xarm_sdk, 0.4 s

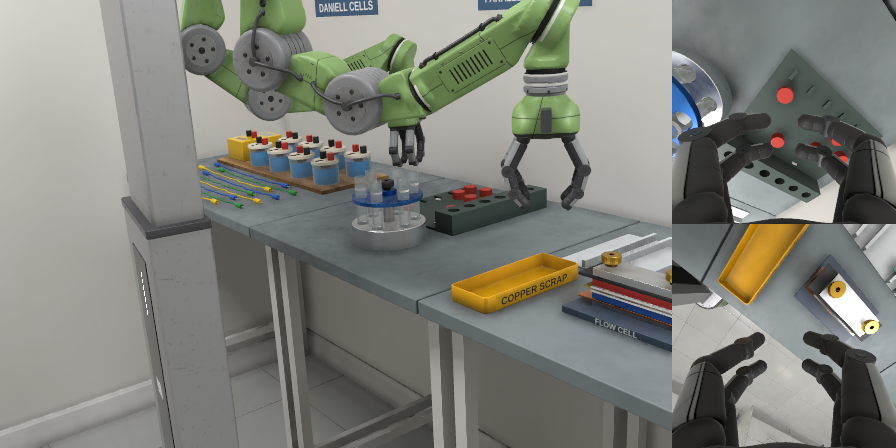R 338 -527 205, 0 0 -100, 79 -61 0, 42, tips 19 -28 146, 18 29 146, -18 29 147, -18 -29 147. L 475 131 119, 4 -5 -100, 67 74 -1, 26, tips 18 21 131, 18 -21 131, -18 -20 131, -18 21 131. Base. Camera -345 -1391 508, 36 89 -29, 91 -40 -8
right.set_servo_cartesian([338.4, -527.2, 205.4, -179.8, 0.1, 52.6])
right.set_gripper_position(283)
right.move_thumb(18.9, -28.4, 146.2)
right.move_index(18.4, 29.5, 146.4)
right.move_middle(-18.4, 29.4, 146.8)
right.move_ring(-18.4, -29.3, 146.6)
left.set_servo_cartesian([474.8, 130.7, 118.7, -179.6, 3.7, 137.9])
left.set_gripper_position(175)
left.move_thumb(18.0, 21.0, 131.1)
left.move_index(18.4, -20.9, 130.6)
left.move_middle(-18.4, -20.0, 131.0)
left.move_ring(-18.4, 20.7, 130.9)
base.move(0.0, 0.0, 0.0)

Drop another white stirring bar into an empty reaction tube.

right.set_servo_cartesian([338.4, -527.3, 205.2, -179.8, 0.1, 52.5])
right.set_gripper_position(284)
right.move_thumb(18.9, -27.7, 146.1)
right.move_index(18.4, 29.5, 146.6)
right.move_middle(-18.4, 29.7, 147.0)
right.move_ring(-18.4, -29.0, 146.5)
left.set_servo_cartesian([540.3, 175.1, 74.1, -179.9, -2.6, 120.9])
left.set_gripper_position(176)
left.move_thumb(18.0, 21.7, 131.3)
left.move_index(18.4, -20.9, 131.0)
left.move_middle(-18.4, -20.1, 130.9)
left.move_ring(-18.4, 20.8, 130.9)
base.move(0.1, -0.2, 0.0)
